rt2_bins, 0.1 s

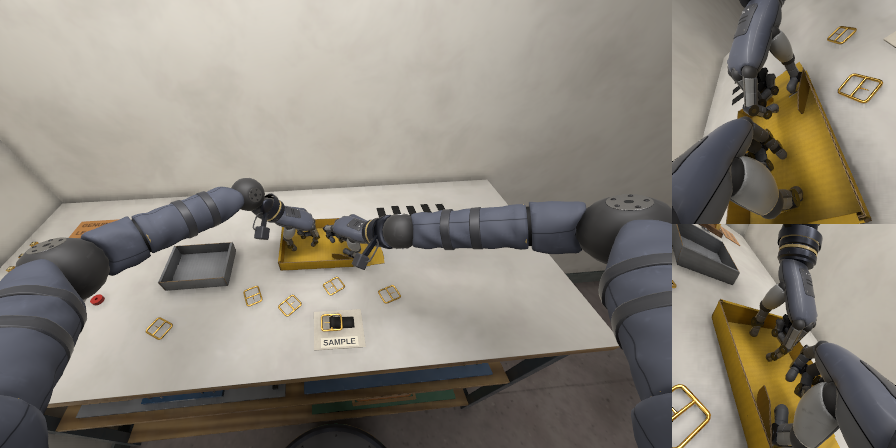R 572 -7 29, 17 20 -97, 63 73 26, 17, tips 16 25 106, 17 70 108, 6 44 74, -9 40 66, -21 39 60. L 591 91 17, 1 0 -100, -26 97 0, 24, tips 16 -21 125, 14 -75 126, 6 -44 74, -10 -40 66, -21 -39 60. Base. Head 0 46. Camera 125 -1 581, 70 0 -72, 0 -100 0

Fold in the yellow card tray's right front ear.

0 130 117 137 128 128 128 206 128 128 128 128 128 128 128 128 128 128 128 128 128 128 128 128 128 128 128 128 128 233 128 128 128 128 129 128 128 128 128 128 128 128 128 128 128 128 128 128 128 128
